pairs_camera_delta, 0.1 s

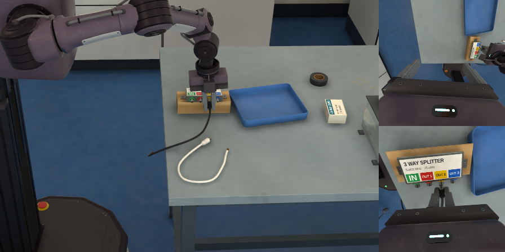R 61 -60 1901, 6 80 60, 100 -9 2, 12. L 77 -447 1949, -3 79 61, -2 61 -79, 110. Camera 1160, 3 -79 -61

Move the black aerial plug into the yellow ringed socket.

R: position x=+0 y=-2 z=+3 grip=-12 | L: position x=+0 y=+0 z=+0 rotation rx=+0.0 ry=+0.0 rz=+0.0
